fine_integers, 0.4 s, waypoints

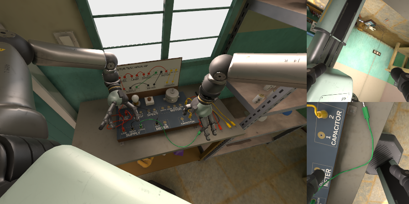R 488 -37 165, -9 4 -100, -56 -83 2, 97, tips 0 -60 145, 23 103 129, 0 55 147, -23 103 129. L 336 250 215, -63 -63 -44, 77 -54 -33, 96, tips 0 59 145, 23 -99 132, 0 -55 147, -23 -100 131. Base. Head 22 50. Camera 127 31 684, 59 24 -77, 38 -93 0
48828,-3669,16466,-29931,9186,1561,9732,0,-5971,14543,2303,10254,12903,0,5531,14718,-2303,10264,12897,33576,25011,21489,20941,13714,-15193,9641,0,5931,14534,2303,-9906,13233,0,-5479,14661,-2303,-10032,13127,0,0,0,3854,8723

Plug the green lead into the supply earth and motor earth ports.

51346,-10538,10174,-30598,6985,542,7596,0,-4830,14494,2303,10220,12863,0,4368,14537,-2303,10292,12865,33579,25053,21482,20940,13710,-15196,6976,0,4845,14520,2303,-10272,12869,0,-3689,14639,-2303,-10298,12875,-10,-4,-3,3850,8723
